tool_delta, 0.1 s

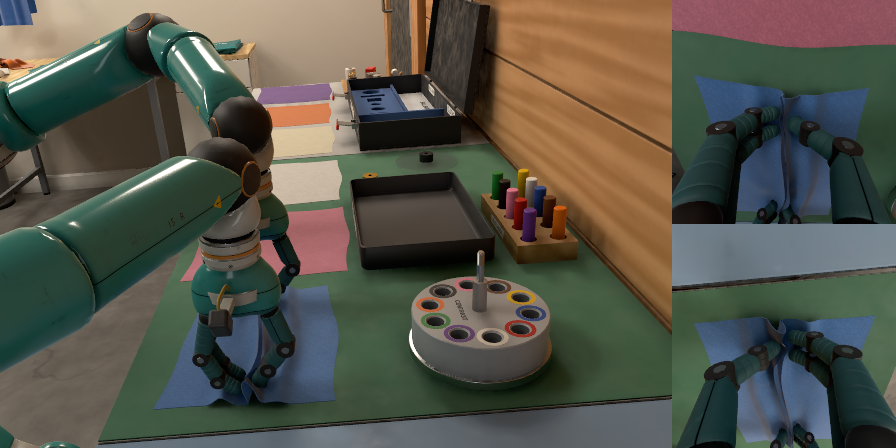R -127 418 549, -2 100 1, -100 -2 0, 8, tips 0 -13 144, 12 12 145, -12 12 145. L -130 417 726, -1 100 0, 100 1 0, 9, tips 0 13 144, 12 -12 146, -12 -13 146. Base. Camera 433, -3 40 92, 100 7 0

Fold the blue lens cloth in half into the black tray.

R501500504499500500492t500507498i500495498m500494498 L500500504501500500497t500496499i500502499m500502499
